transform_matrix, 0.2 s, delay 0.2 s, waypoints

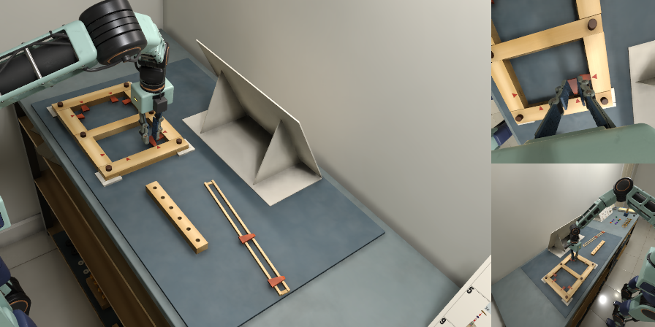R 540 131 44, 0 11 -99, 100 2 1, 20. Base. Camera 11 -841 974, 50 54 -68, 79 -61 10
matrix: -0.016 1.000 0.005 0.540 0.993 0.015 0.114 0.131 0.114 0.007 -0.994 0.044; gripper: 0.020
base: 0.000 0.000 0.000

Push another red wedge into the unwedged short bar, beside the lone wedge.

matrix: -0.021 1.000 0.003 0.539 0.993 0.020 0.116 0.131 0.116 0.005 -0.993 0.043; gripper: 0.019
base: 0.001 0.000 0.000
